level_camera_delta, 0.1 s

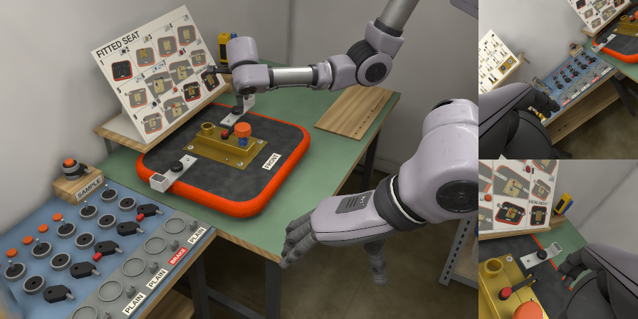R -13 661 1107, 0 100 0, 9 0 100, 60, tips 15 9 124, 24 84 125, 5 84 125, -11 40 66, -27 38 59. L 118 488 391, -4 100 -8, 87 0 -49, 96, tips 15 12 123, 26 -105 124, 5 -106 125, -16 -106 122, -40 -102 103. Base. Camera 893, -2 62 79, 100 3 0

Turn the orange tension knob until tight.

done
